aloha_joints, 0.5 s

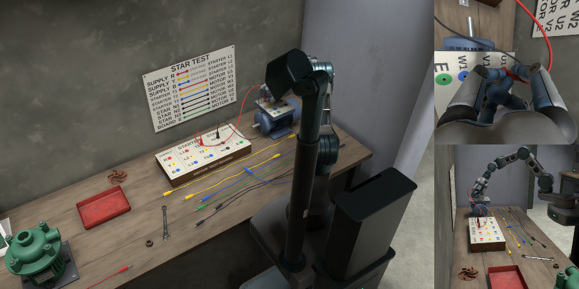R joints 48 -17 35 87 -29 30 28, 699 -278 939, 54 16 -82, 69 -65 33, 0, tips 0 -16 157, 27 0 161, 0 -23 98, 6 0 142. Torso joints 566. Base. Camera -532 624 2006, 67 -32 -67, -49 -87 -7
[0.846, -0.293, 0.609, 1.524, -0.508, 0.518, 0.481, 0.00, 0.000, -0.016, 0.157, 0.027, 0.000, 0.161, 0.000, -0.023, 0.098, 0.006, 0.000, 0.142, 0.566, 0.000, 0.000, 0.000]

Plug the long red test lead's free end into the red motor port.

[0.845, -0.293, 0.613, 1.525, -0.505, 0.514, 0.478, 0.00, 0.000, -0.015, 0.157, 0.012, 0.000, 0.156, 0.000, -0.023, 0.099, 0.012, 0.000, 0.137, 0.565, 0.000, 0.000, 0.000]
